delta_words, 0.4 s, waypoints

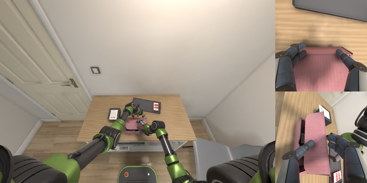R 6 864 365, -65 52 56, 1 -73 68, 35, tips 0 -27 145, 12 26 147, -12 25 147. L 6 946 498, -1 98 18, 99 3 -12, 79, tips 0 49 145, 12 -48 147, -12 -47 147. Base. Camera 1032, 0 74 67, 100 0 0

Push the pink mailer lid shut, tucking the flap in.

R right 1 down 34 away 3 tipaway 0 open 2t500498501i500499500m500500500 L down 1 tipaway 0 open 1t500500500i500500500m500500500 B500500500
